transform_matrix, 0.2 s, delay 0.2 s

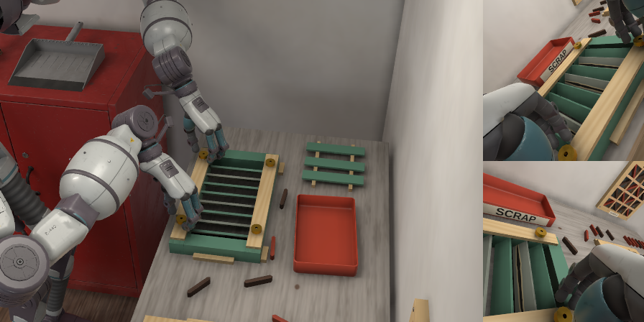R 559 -73 69, 0 -1 -100, 86 -52 1, 43, tips 21 26 154, 34 89 155, 9 89 154. L 542 186 67, 1 1 -100, -91 42 0, 42, tips 21 -26 153, 34 -89 155, 9 -89 154. Base. Camera 986 -1156 1167, -19 76 -63, 97 24 -1
right matrix: 0.517 0.856 0.005 0.559 0.856 -0.517 -0.006 -0.073 -0.003 0.007 -1.000 0.069; gripper: 0.043; thumb: 0.021 0.026 0.154; index: 0.034 0.089 0.155; middle: 0.009 0.089 0.154
left matrix: -0.416 -0.909 0.005 0.542 -0.909 0.416 0.011 0.186 -0.012 0.000 -1.000 0.067; gripper: 0.042; thumb: 0.021 -0.026 0.153; index: 0.034 -0.089 0.155; middle: 0.009 -0.089 0.154
base: 0.000 0.000 0.000

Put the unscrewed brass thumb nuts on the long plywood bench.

right matrix: 0.517 0.856 0.004 0.559 0.856 -0.517 -0.006 -0.073 -0.003 0.007 -1.000 0.069; gripper: 0.042; index: 0.034 0.090 0.155; middle: 0.009 0.090 0.155
left matrix: -0.832 -0.555 0.003 0.544 -0.555 0.832 0.000 0.186 -0.003 -0.002 -1.000 0.069; middle: 0.009 -0.090 0.154
